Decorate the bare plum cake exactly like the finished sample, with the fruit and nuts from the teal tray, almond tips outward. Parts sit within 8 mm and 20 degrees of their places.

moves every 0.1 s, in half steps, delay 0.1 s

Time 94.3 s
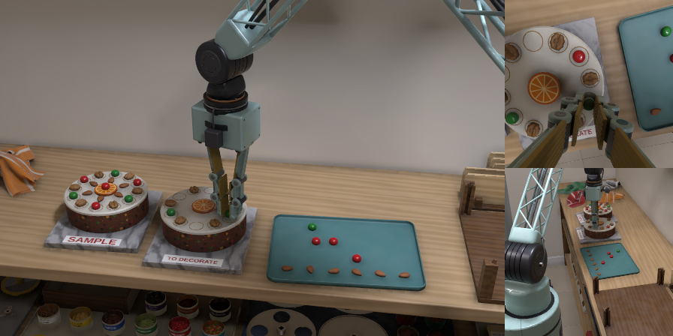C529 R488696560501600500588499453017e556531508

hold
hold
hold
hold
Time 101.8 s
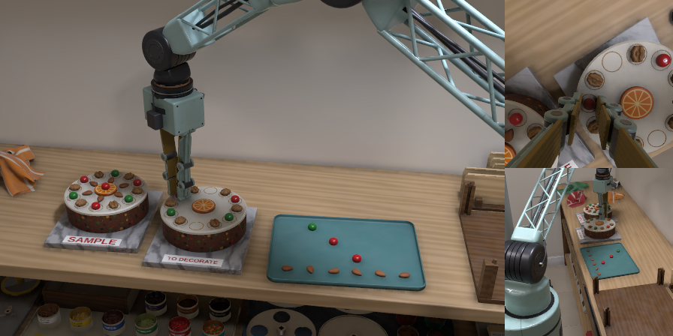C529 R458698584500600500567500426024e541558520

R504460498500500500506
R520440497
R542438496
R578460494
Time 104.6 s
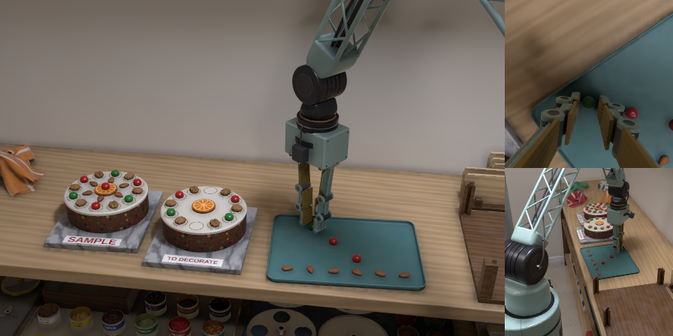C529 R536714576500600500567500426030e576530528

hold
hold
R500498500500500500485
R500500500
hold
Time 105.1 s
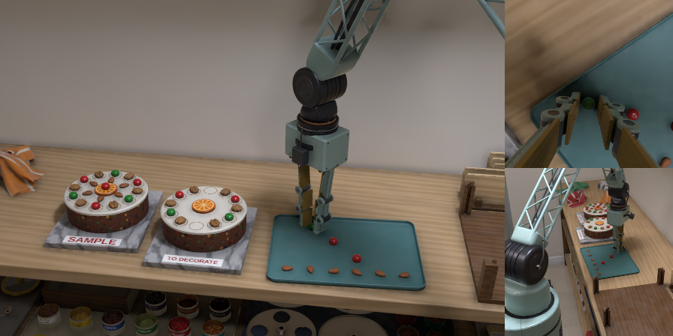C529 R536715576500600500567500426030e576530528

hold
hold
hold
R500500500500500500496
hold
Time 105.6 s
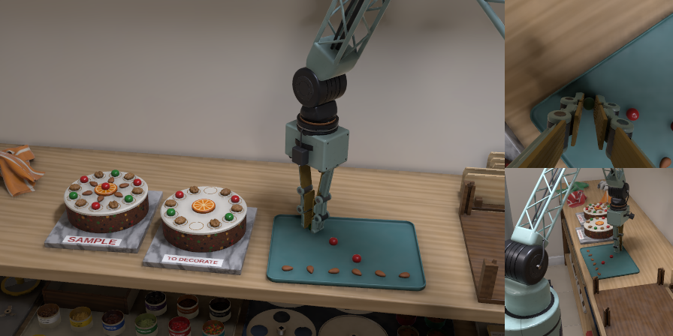C529 R536715576500600500567500426018e576530528

hold
R500484500
R494466501500502500500
R474448506500510500500
R449444513500520500500
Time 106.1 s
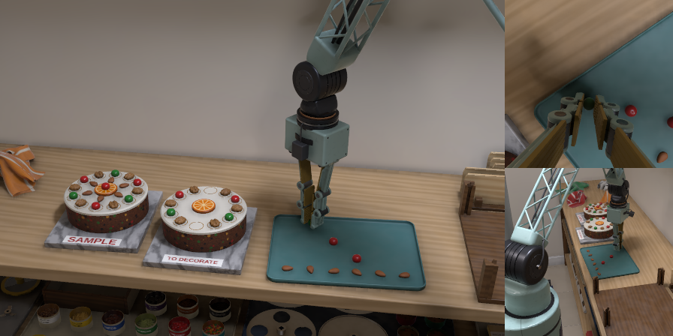C529 R535711576500600500567500425017e577528527

R427444517498526499500
R412448521500530500500
R403458522500532500500
R399462524500534500500
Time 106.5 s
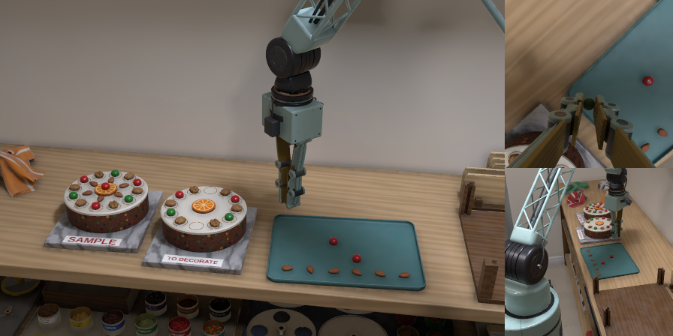C529 R520699580501600500551500414017e574527522

R399468524502532501500
R398470526502532504500
R397476525502532504500
R398478526502532504500
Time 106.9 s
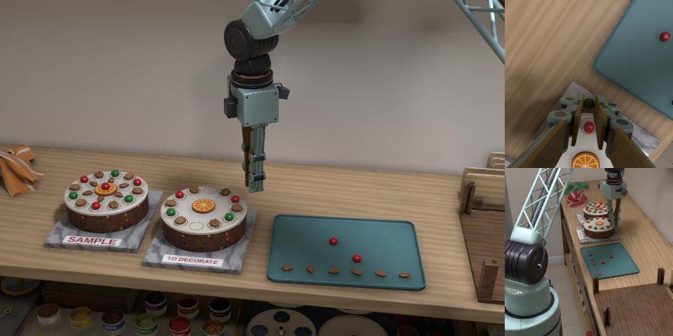C529 R499692585501600500529499404017e565533521

R402486524502530504500
R412492521502528504500
R432504516502522504500
R456514510502516504500
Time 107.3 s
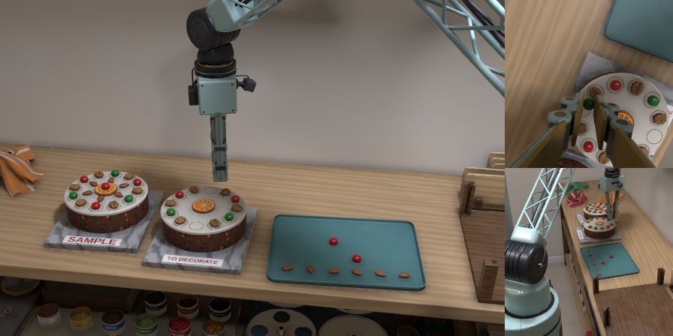C529 R480689590501600499508499400017e556543522

R478512507502508504500
hold
R500502500
hold
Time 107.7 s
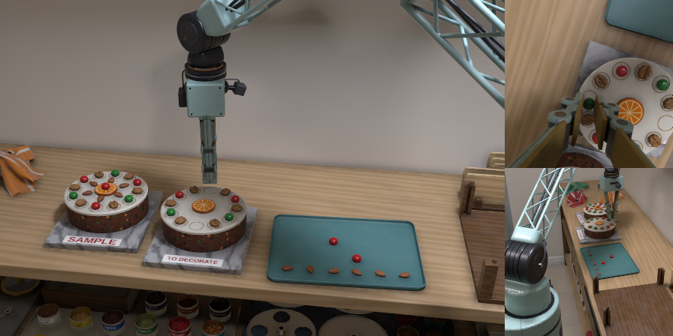C529 R476691591500600500503500400017e552547523

hold
hold
R500518500
R498536499
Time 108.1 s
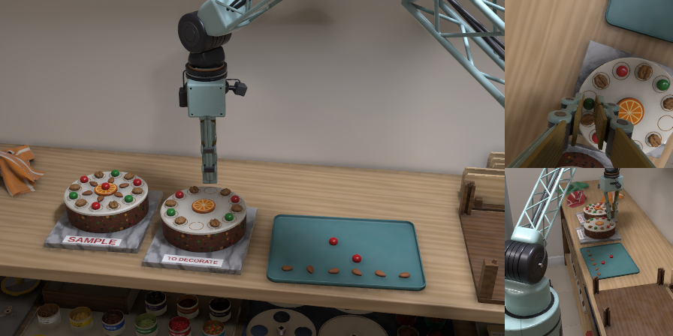C529 R476691591500600500503500400017e553547523

R498540499
R500524500500500500510
R500508500502500501507
hold
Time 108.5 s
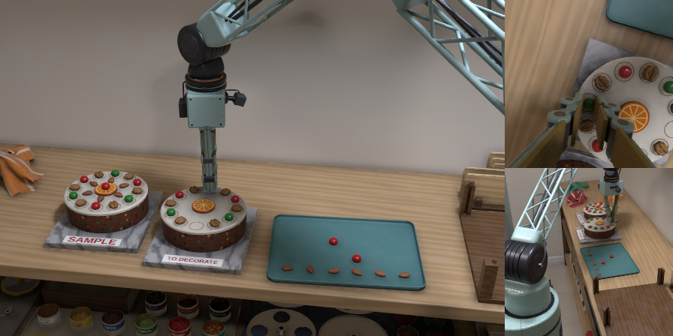C529 R476697591500600500503500400024e551550525

R501500498500500500500
hold
hold
hold
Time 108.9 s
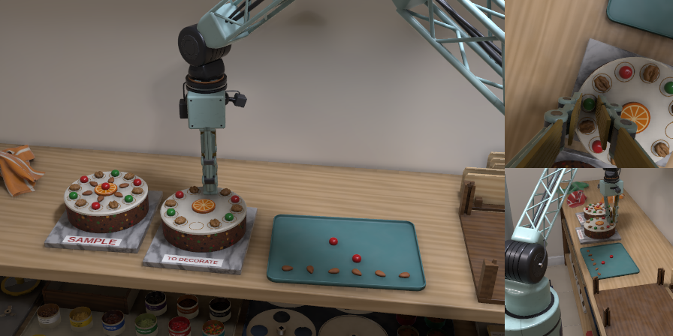C529 R476698591500600500503500400025e551550525

R499482502
R503462500500500500506
R519438491
R542434483
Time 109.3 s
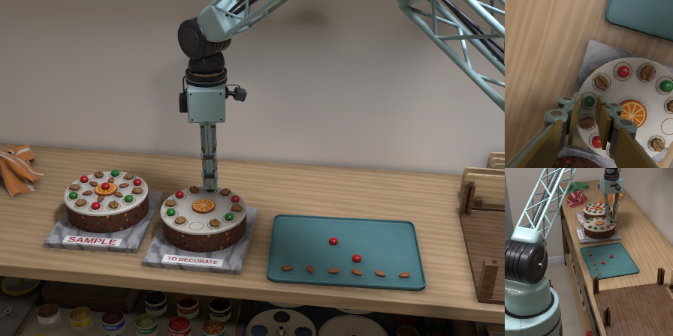C529 R476693591500600500503500400029e552548524

R571452472
R594480461
R607504456
R607512456
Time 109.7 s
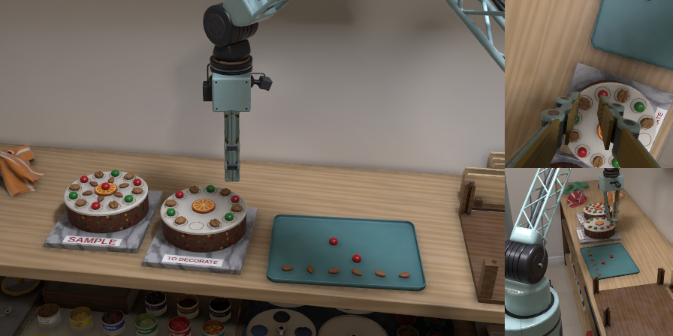C529 R492685584499600501503501400031e562534519

R606520458
R605526457498498496500
R605528457
R603532458
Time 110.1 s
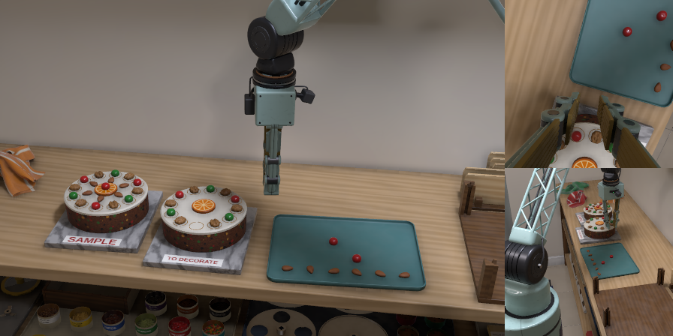C529 R514689575498600502504502400031e573522515

R603536458
R601540459
R594544464
R585544467
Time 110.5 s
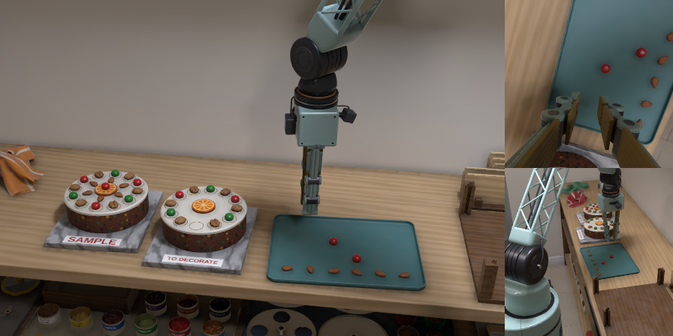C529 R535697567499600501504501400031e581517514

R562540475
R539532483
R516520492
hold
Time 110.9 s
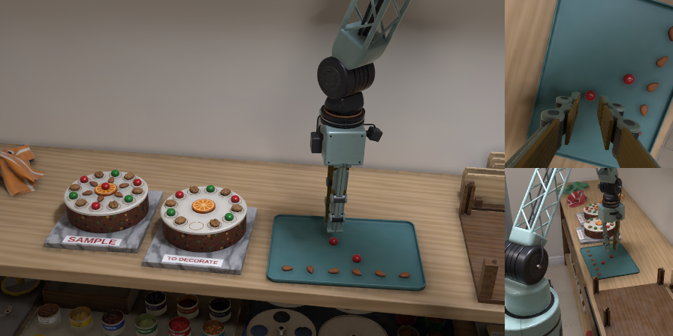C529 R546705562499600501504501400031e584517517

R500500500
hold
R500502500
R500518500
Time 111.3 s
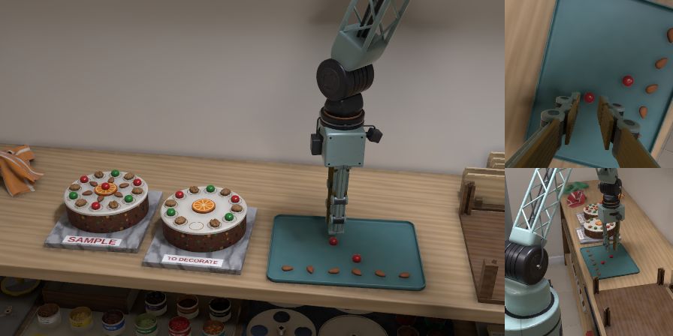C529 R547705562500600501504501400031e584517517

R500534500
R500542500
R498538499
R500528500
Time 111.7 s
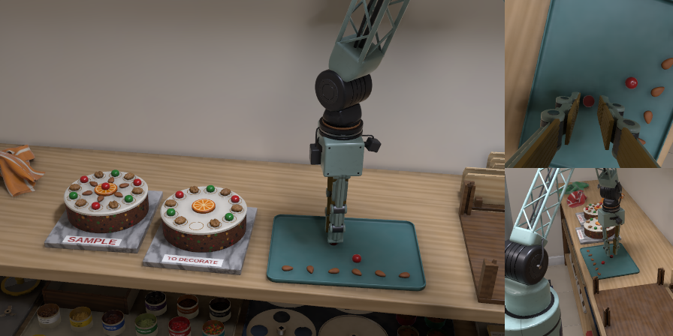C529 R546712562500600500504500400031e581521521

R500520500
hold
hold
hold
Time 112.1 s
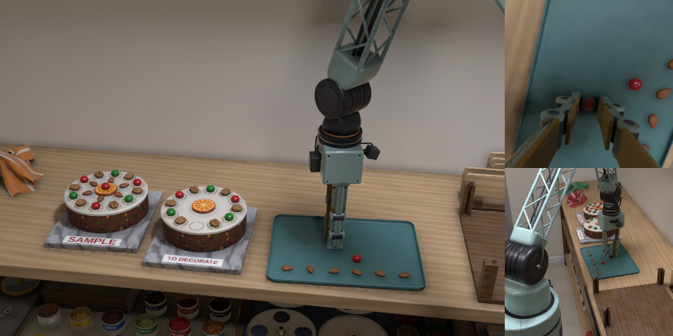C529 R546715562500600500504500400031e579524523

R500500500500500500485
hold
hold
hold
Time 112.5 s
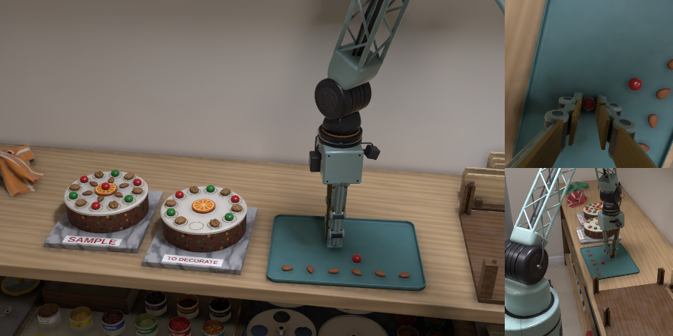C529 R546715562500600500504500400019e579524523

hold
hold
R500484500499498502496
R494466498
R471448496500500500500
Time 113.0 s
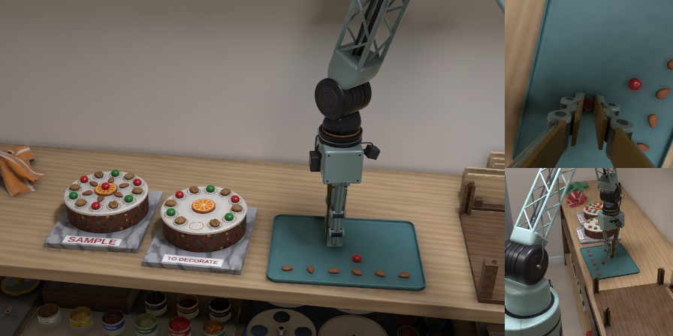C529 R546714562500600500504500400017e579523522

R441446493
R415448491
R403456488
R396464487
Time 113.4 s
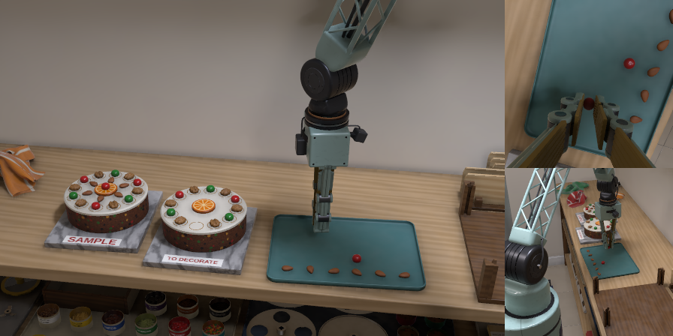C529 R536703561500600501504501400017e578518515

R394466486
R393470488
R393472488498502503500
R390476488
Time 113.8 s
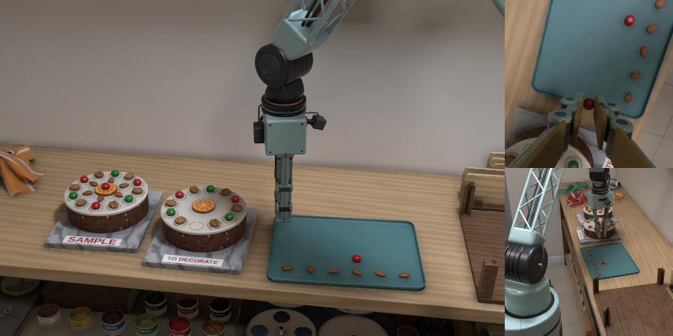C529 R515696558502600500504500400017e570520508

R392478487
R392482487
R390484488
R395490489
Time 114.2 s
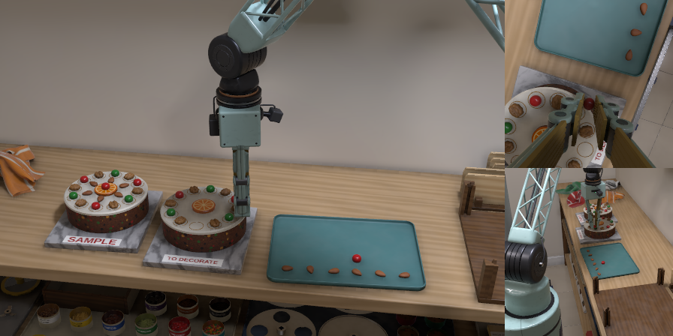C529 R492691556502600499503499400017e560525504

R405496489
R428506491
R455514495
R478512499
